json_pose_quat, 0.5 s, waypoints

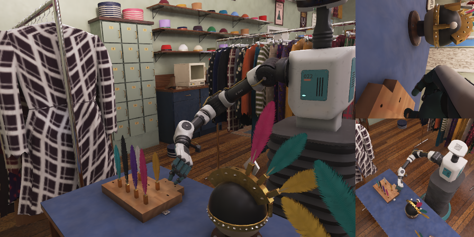R 438 -378 81, 67 -18 -72, 29 96 3, 14, tips 15 27 124, 15 67 125, 6 44 74, -10 40 66, -21 39 59. Base. Camera 1055 232 506, -72 -67 -21, -67 74 -5
{"arm": {"position": [0.438, -0.378, 0.081], "rotation": [0.370, 0.143, 0.917, -0.042], "gripper": 0.014, "thumb": [0.015, 0.027, 0.124], "index": [0.015, 0.067, 0.125], "middle": [0.006, 0.044, 0.074], "ring": [-0.010, 0.040, 0.066], "little": [-0.021, 0.039, 0.059]}, "base": [0.000, 0.000, 0.000]}

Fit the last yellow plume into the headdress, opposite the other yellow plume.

{"arm": {"position": [0.451, -0.431, 0.069], "rotation": [0.499, 0.042, 0.865, -0.022], "thumb": [0.015, 0.026, 0.124], "middle": [0.006, 0.043, 0.074]}}
